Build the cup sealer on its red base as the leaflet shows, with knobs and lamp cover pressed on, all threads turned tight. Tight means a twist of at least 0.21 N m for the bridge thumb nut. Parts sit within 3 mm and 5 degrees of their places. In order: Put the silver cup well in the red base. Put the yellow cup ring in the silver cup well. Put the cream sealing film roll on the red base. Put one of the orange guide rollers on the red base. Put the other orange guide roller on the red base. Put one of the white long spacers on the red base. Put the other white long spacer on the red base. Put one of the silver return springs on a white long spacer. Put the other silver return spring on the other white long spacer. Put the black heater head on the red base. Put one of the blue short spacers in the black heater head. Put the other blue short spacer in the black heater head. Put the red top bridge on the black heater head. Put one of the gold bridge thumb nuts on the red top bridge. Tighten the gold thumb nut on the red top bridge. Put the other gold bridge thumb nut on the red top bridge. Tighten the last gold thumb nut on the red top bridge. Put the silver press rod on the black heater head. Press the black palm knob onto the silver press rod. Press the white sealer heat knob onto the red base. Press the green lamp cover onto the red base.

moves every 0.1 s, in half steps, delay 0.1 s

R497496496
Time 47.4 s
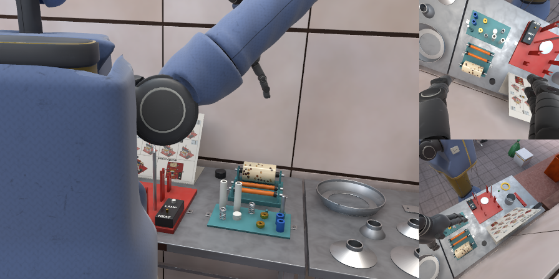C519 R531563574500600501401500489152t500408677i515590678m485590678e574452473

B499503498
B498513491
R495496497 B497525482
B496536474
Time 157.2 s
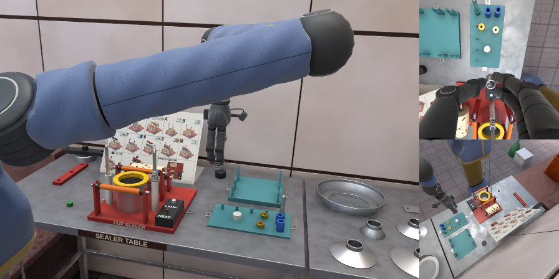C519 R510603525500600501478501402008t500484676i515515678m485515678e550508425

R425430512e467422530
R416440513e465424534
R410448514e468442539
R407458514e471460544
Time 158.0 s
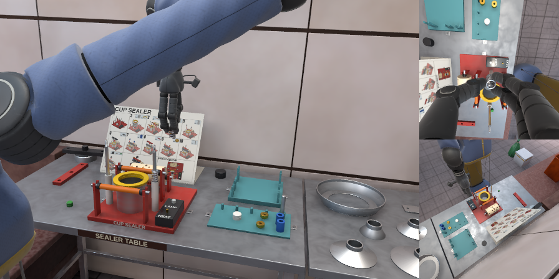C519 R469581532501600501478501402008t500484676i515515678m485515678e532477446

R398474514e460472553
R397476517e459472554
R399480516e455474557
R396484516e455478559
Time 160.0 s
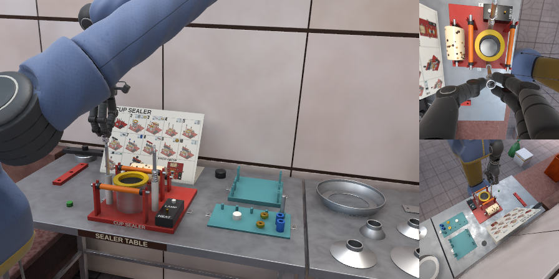C519 R418592540500600496478496402008t500484676i515515678m485515678e504471485

R498520497e500510507
R498530497
R497544499
R498560501
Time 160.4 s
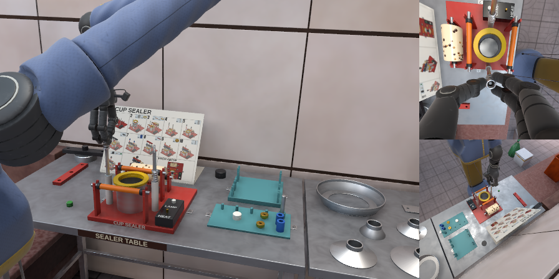C519 R418599540500600497478497402008t500484676i515515678m485515678e503474488

R499570498e505544530
R498576497e504544528
R498572497e504546528
R498550497e506538520
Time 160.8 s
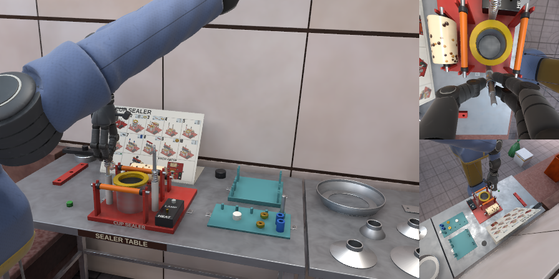C519 R418616540500600496478496402008t500484676i515515678m485515678e503482494

R499526498e505522508
R499510498
hold
hold
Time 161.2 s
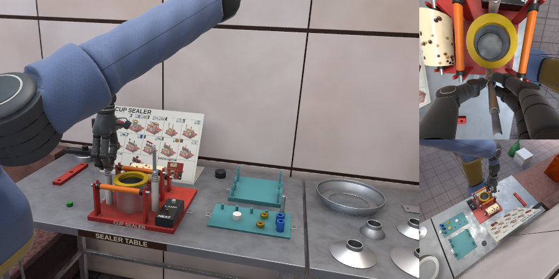C519 R418621540500600497478497402008t500484676i515515678m485515678e504487497

Rt500509497i500491497
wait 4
Rt500505498i500495498m500497499
Rt500500499i500499500m500499500
Rt500498500i500502500m500502500
Rt500497500i500503500m500503500
R496484498t500497500i500504500m500504500
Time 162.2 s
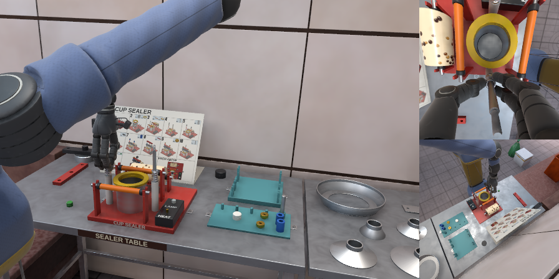C519 R418621540500600497478497402012t500482676i515516679m485516678e504487497

R496462498t500492500i500509500m500509500
R497430499t500485500i500516500m500516500
R497406499t500482500i500519499m500518500e501450464
R493396504e494442461
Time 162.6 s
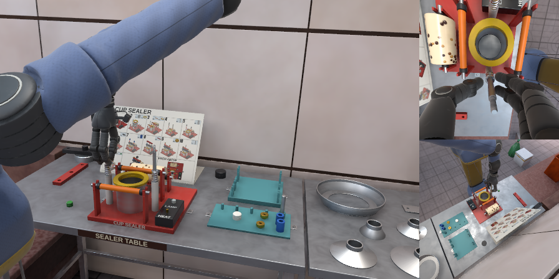C519 R418613540500600497478497402027t500474677i515524679m485524678e504483494

R489396512i500508500e490448469
R482402528e479454482
R476412544e466458498
R465440565500498500500e452472521
